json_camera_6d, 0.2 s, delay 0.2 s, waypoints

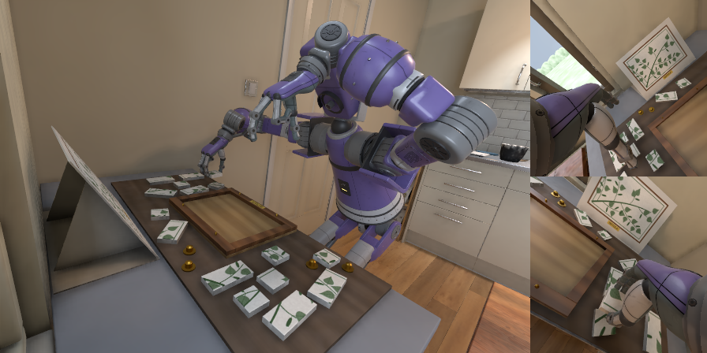R -204 -19 992, -7 94 35, -75 18 -63, 45, tips 15 17 124, 24 76 125, 7 76 125, -10 43 56. L 22 -91 543, -11 95 30, 84 -7 54, 96, tips 15 12 123, 23 -106 124, 6 -106 125, -10 -40 66. Base. Camera 383, 11 -95 -30
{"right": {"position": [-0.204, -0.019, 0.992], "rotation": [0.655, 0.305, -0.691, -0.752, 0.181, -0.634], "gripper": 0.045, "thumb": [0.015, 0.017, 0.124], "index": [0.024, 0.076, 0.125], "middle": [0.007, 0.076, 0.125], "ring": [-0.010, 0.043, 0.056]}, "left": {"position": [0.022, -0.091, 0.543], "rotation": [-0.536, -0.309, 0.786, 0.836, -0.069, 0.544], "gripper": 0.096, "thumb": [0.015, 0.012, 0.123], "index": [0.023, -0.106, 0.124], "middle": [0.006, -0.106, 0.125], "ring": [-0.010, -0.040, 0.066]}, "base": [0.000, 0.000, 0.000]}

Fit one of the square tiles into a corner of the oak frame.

{"right": {"position": [-0.150, 0.015, 0.929], "rotation": [0.656, 0.303, -0.691, -0.752, 0.192, -0.630], "gripper": 0.031, "thumb": [0.015, 0.029, 0.123], "index": [0.023, 0.070, 0.124], "middle": [0.006, 0.070, 0.124], "ring": [-0.011, 0.042, 0.056]}, "left": {"position": [0.022, -0.090, 0.543], "rotation": [-0.536, -0.310, 0.785, 0.836, -0.069, 0.544], "gripper": 0.096, "thumb": [0.015, 0.012, 0.123], "index": [0.023, -0.106, 0.124], "middle": [0.006, -0.106, 0.125], "ring": [-0.010, -0.040, 0.066]}, "base": [0.000, 0.000, 0.000]}
